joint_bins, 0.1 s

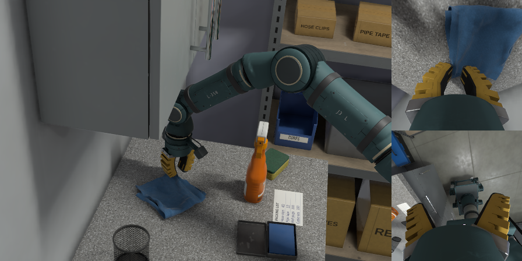R joints -43 37 -9 104 -14 53 44, 459 75 248, 0 0 -100, 0 -100 0, 87. L joints 53 47 -32 70 22 50 147, 254 759 50, 0 0 -100, -79 62 0, 18. Torso joints 184. Camera -905 384 1058, 78 22 -59, 31 -95 5

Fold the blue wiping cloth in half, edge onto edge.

128 128 128 128 128 128 128 254 130 127 131 127 125 128 115 76 128
